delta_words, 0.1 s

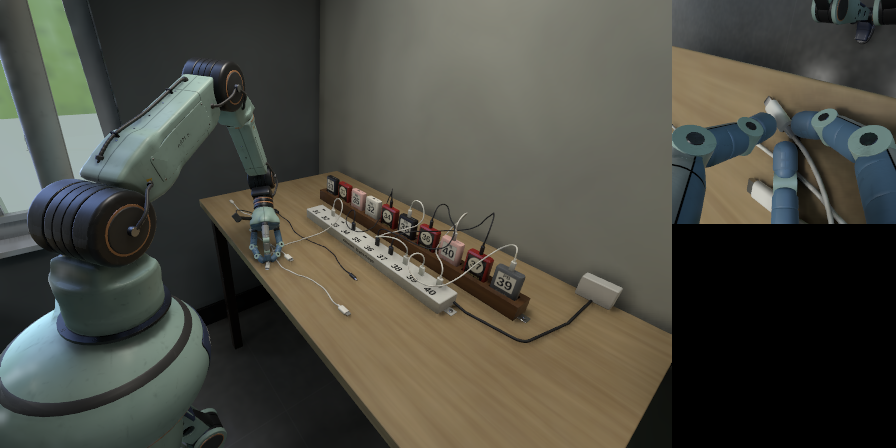R -182 538 777, 16 71 -69, -15 71 69, 13, tips 0 -15 147, 14 7 147, -12 8 146. Base. Camera 556, 2 48 88, 100 -3 0

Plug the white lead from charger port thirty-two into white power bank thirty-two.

R down 1 near 1 cw 4 open 6t500500500i501505501m497504502 B500500500
